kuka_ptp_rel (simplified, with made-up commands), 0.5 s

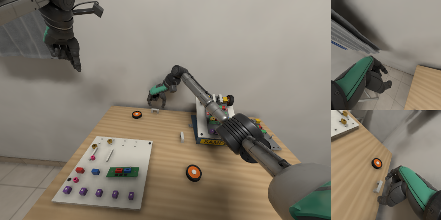R joints 74 26 -36 58 69 -78 -50, 689 -195 906, 11 -6 -99, 48 88 0, 36, tips 15 11 125, 15 82 125, 6 43 74, -10 41 66, -21 39 60. L joints 113 10 -73 47 53 -95 58, 700 116 1121, 0 0 -100, -88 -47 0, 12, tips 15 -28 124, 15 -66 125, 6 -44 74, -10 -40 66, -21 -39 59. Torso joints 201. Base. Head -20 26. Camera 166 -32 1264, 75 -31 -58, -34 -94 6

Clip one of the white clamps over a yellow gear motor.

R: PTP_REL {A1 -1.55, A2 -0.20, A3 -0.37, A4 1.39, A5 -0.87, A6 1.97, A7 -0.30}
R: GRIP(36.5)
L: PTP_REL {A1 0.00, A2 -0.06, A3 -0.01, A4 -0.14, A5 0.00, A6 0.05, A7 -0.06}
L: GRIP(12.4)
